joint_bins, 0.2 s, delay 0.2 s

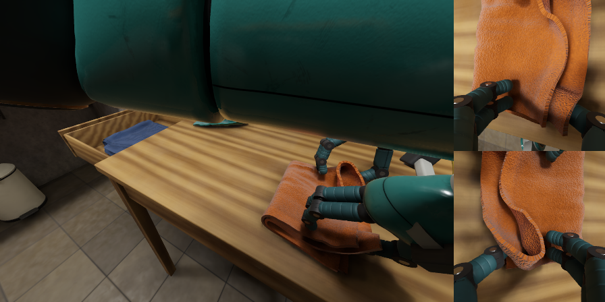R joints 45 56 -37 91 92 -86 -33, 431 -230 842, -16 43 -89, 45 83 33, 40, tips 0 -29 146, 12 28 146, -12 29 146. L joints 82 -7 -82 85 49 -103 166, 317 -159 837, 40 15 -91, -45 -83 -34, 40, tips 0 29 145, 12 -28 147, -12 -28 146. Torso joints 485. Base. Head 0 34. Camera 197 0 1060, 83 0 -57, 0 -100 0

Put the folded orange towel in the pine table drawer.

126 132 129 131 128 127 128 82 128 128 128 128 128 128 128 128 128 128 123 129 122 128 129 127 80 128 128 128 128 128 128 128 128 128 128 128 128 128 128 128
